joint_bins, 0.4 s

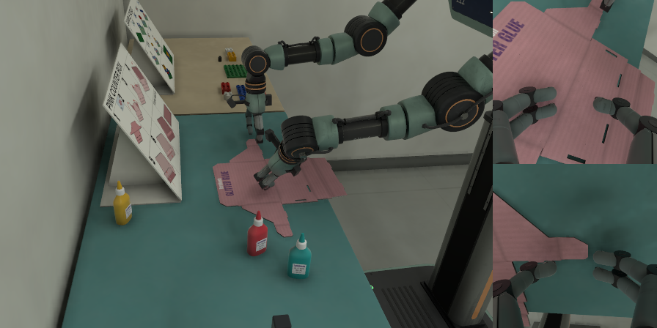R joints 36 -2 48 3 -87 91, 590 -204 866, -4 7 -100, 0 -100 -7, 43, tips 0 -31 130, 12 30 131, -12 30 131. L joints 33 -8 48 30 -80 24, 577 26 881, 0 -59 -81, -91 -34 25, 43, tips 0 31 130, 12 -29 130, -12 -29 130. Torso joints 852. Base. Camera 841 962 1525, -16 -83 -53, -99 17 3

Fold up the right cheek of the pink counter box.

135 127 103 126 144 129 88 128 128 128 128 128 128 128 128 128 137 129 101 132 144 118 88 128 128 128 128 128 128 128 128 128 128 128 128 128
